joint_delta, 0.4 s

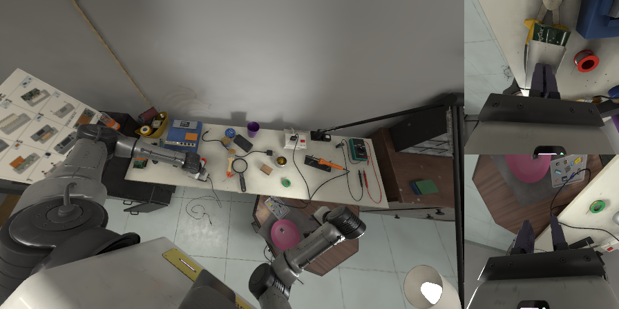R joints 3 -9 14 115 -11 -115 2, 385 -276 169, 0 0 -100, 34 94 0, 30. L joints 33 57 -87 107 42 -59 -16, 304 301 47, 0 0 -100, 98 18 0, 3. Torso joints 493. Base. Head 32 68. Camera 209 30 867, 32 20 -93, 53 -85 0

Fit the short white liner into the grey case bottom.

R499500500501500499500500 L499498497495503500493526 B500500500 E499500
